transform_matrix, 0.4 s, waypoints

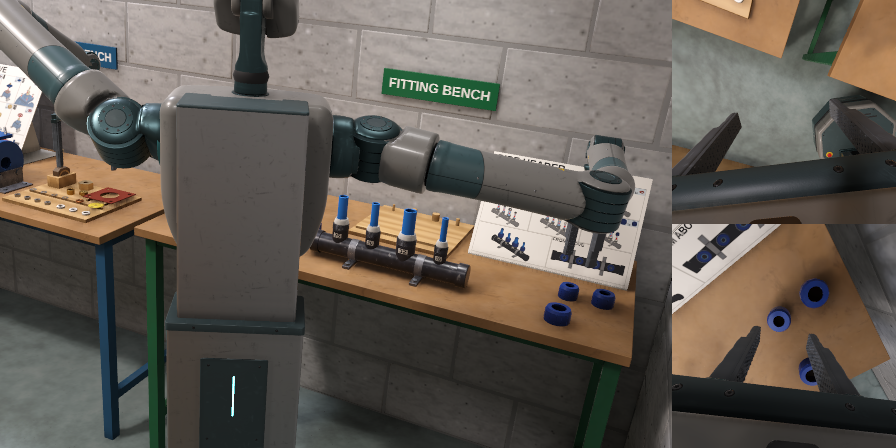R 248 -791 117, 0 2 -100, -94 -33 -1, 67. L 569 447 179, 0 0 -100, 0 -100 0, 128. Base. Camera -1213 -61 717, 93 -9 -35, -6 -99 8
right matrix: 0.334 -0.943 0.003 0.248 -0.943 -0.334 0.017 -0.791 -0.015 -0.009 -1.000 0.117; gripper: 0.067
left matrix: 1.000 0.000 -0.002 0.569 0.000 -1.000 0.000 0.447 -0.002 0.000 -1.000 0.179; gripper: 0.128
base: 0.000 0.000 0.000

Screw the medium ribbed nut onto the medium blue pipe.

right matrix: 0.242 -0.970 -0.002 0.225 -0.970 -0.242 -0.002 -0.864 0.001 0.002 -1.000 0.070
